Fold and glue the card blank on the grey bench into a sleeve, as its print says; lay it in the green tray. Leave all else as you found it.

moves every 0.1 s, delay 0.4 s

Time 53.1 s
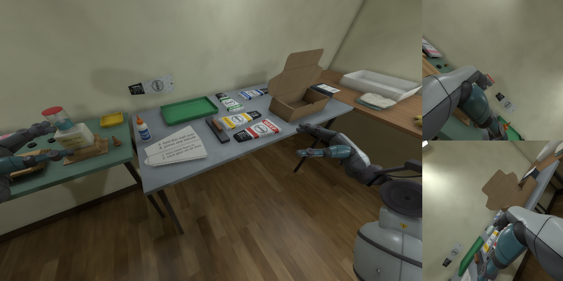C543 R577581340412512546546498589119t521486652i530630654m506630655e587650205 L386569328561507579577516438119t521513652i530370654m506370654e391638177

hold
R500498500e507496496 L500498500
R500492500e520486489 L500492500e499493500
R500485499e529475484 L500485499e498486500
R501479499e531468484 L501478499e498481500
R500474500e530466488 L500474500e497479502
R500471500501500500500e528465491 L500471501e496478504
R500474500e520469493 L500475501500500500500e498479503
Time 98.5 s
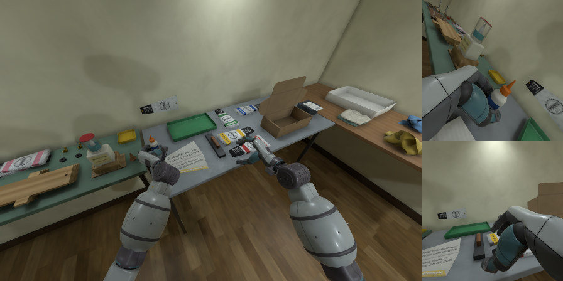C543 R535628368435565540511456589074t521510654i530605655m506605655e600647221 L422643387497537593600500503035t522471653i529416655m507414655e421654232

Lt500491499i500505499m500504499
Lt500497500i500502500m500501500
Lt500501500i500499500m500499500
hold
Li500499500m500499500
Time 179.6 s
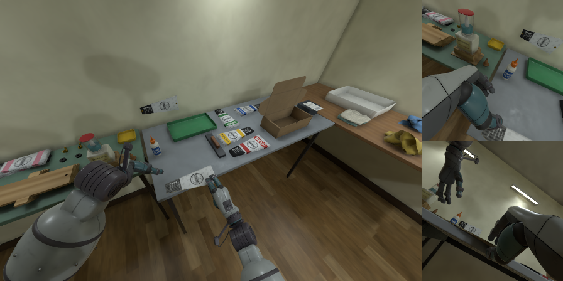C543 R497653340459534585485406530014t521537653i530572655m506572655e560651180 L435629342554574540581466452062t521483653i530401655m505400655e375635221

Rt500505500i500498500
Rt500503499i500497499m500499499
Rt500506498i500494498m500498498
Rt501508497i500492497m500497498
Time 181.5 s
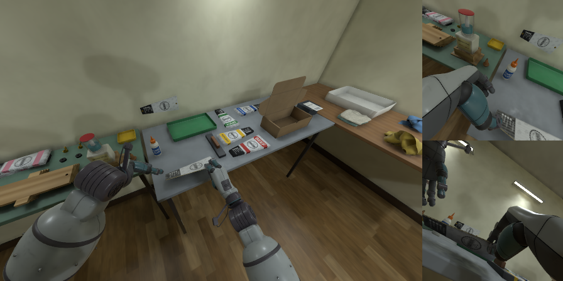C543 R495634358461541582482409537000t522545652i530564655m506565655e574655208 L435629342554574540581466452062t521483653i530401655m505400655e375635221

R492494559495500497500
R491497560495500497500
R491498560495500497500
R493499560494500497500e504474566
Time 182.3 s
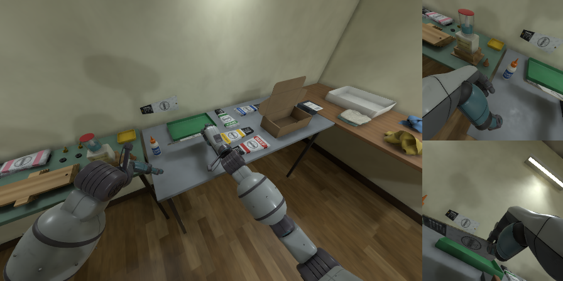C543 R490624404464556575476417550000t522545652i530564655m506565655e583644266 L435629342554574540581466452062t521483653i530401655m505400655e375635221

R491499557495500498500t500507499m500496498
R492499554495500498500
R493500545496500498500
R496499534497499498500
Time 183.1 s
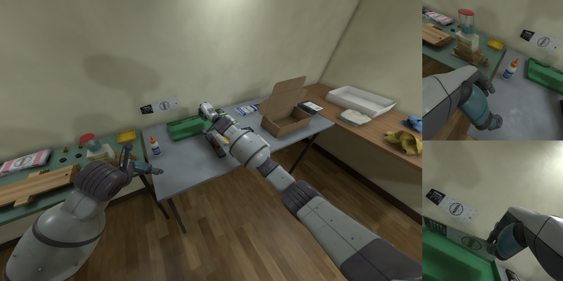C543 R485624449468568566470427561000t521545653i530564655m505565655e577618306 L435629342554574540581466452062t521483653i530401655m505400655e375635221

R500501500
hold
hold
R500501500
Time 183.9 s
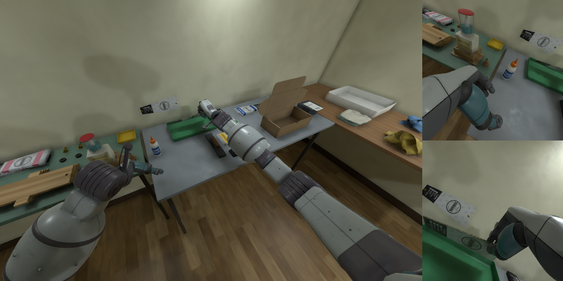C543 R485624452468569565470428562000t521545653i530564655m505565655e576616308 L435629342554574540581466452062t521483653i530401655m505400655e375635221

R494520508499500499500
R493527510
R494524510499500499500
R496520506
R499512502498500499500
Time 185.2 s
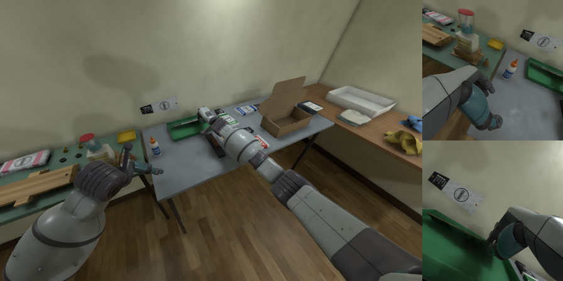C543 R483640456470573561468432566000t521544654i530564655m505565654e570616310 L435629342554574540581466452062t521483653i530401655m505400655e375635221

R498506502492499496500t500500499i500501500m500501500
R499508501490500495500t500499500i500503500m500504500
R500509501490500495500t500496499i500511500m500509500
R500509500491500495500t500494499i500515499m500513500
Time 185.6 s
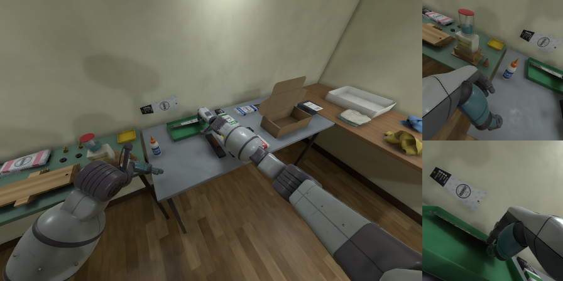C543 R482642456473578556466438570004t521541654i530565655m505566654e572610315 L435629342554574540581466452062t521483653i530401655m505400655e375635221

R501505501494500497500i500514499m501511500
Rt500496500i500505500m500504500
Rt500496501i500499501m500499500
Ri500497501
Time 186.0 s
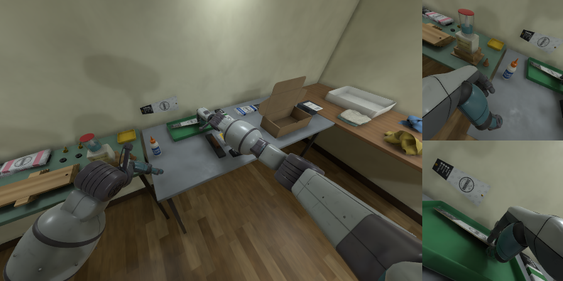C543 R482645457478586546462449577014t521538653i530572655m505573654e572601321 L435629342554574540581466452062t521483653i530401655m505400655e375635221

R500501499t500495501
R502502496t500495501i500499500
R504502493
R505501490
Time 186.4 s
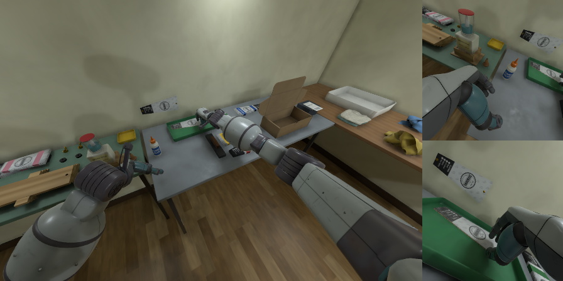C543 R482646457480588543461453579022t522537652i530580655m506579654e572599322 L435629342554574540581466452062t521483653i530401655m505400655e375635221

R505501490t499494502
R504497490
R505491491
R505478491
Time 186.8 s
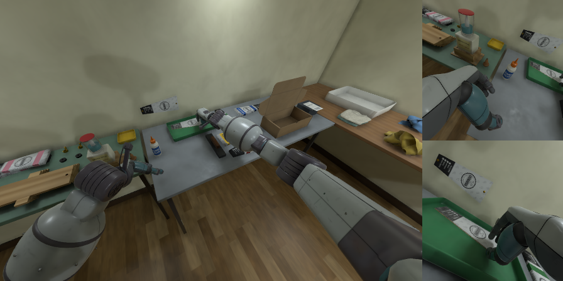C543 R484646455480588543461453579021t522537652i530579655m506579654e575601320 L435629342554574540581466452062t521483653i530401655m505400655e375635221

R505464489t500499500i500502500m500502500
R510458481502499502500t501498499i500505500m500505500e531495494
R515460471505499503500t501495499i500508500m500508500e539502485
R520464464507500504500t500492499i500510500m500510500e541510477
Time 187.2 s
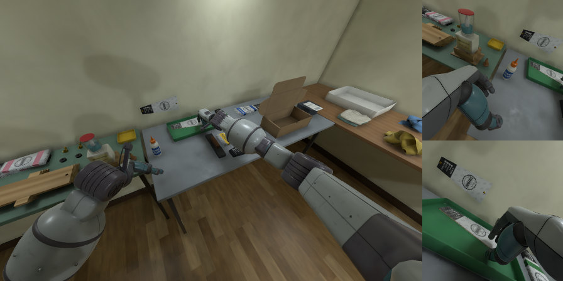C543 R486643450480588543461453579027t521531654i530579655m506579654e580602318 L435629342554574540581466452062t521483653i530401655m505400655e375635220

R520464462507500504500t500490500i500511500m500511500
R519467463507500504500t500489500i500511500m500511500
R518468465507500504500t500489500i500511500m500511500
R515474470506500503500t500489500i500511500m500511500
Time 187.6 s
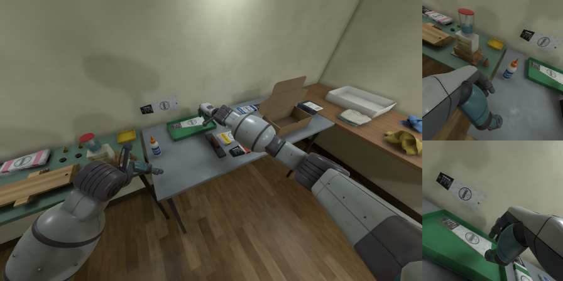C543 R490627441477585547462448577036t521528653i530585655m506585654e594602312 L435629342554574540581466452062t521483653i530401655m505400655e375635221

R512480477505500502500t500492500m500508500
R507489487t500496500
Rt501500500
Rt500501500
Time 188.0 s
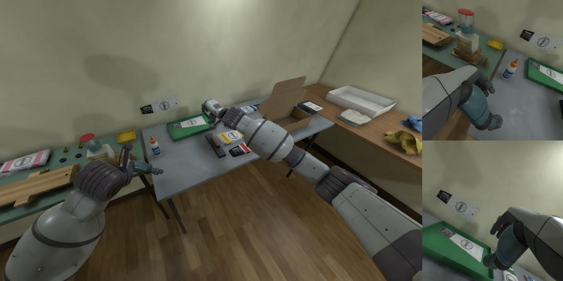C543 R496614428474580554465440572060t521517653i530597655m506597655e604606304 L435629342554574540581466452062t521483653i530401655m505400655e375635221

hold
hold
hold
R500499500
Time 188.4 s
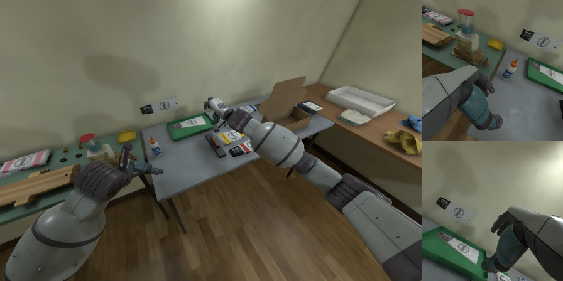C543 R499609422472577558466436569075t521510653i530605655m505605654e609607299 L435629342554574540581466452062t521483653i530401655m505400655e375635221

R500499500
hold
hold
hold
hold
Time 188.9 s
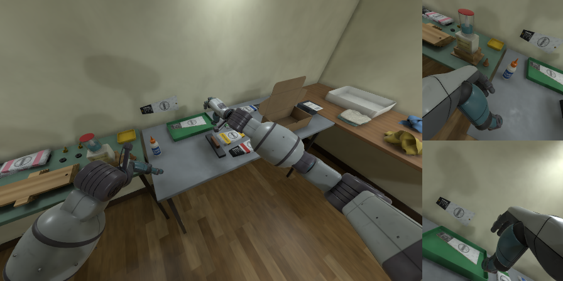C543 R499609422472577558466436569074t521510653i530605655m505605654e609607299 L435629342554574540581466452062t521483653i530401655m505400655e375635221

hold
hold
hold
hold
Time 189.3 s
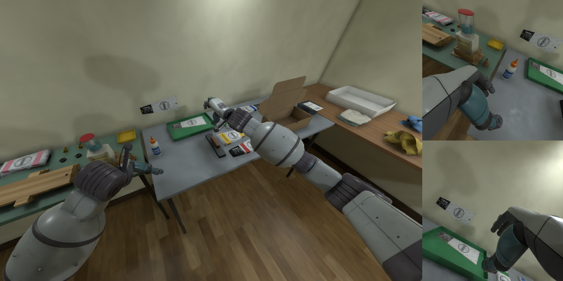C543 R499608422472577558466436569074t521510653i530605655m505605654e609607299 L435629342554574540581466452062t521483653i530401655m505400655e375635221

hold
hold
hold
hold
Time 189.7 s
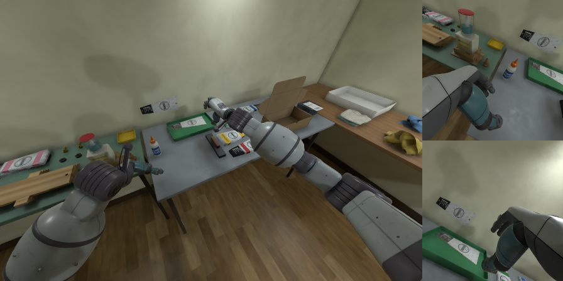C543 R499609422472577558466436569074t521510653i530605655m505605654e609607299 L435629342554574540581466452062t521483653i530401655m505400655e375635221

done
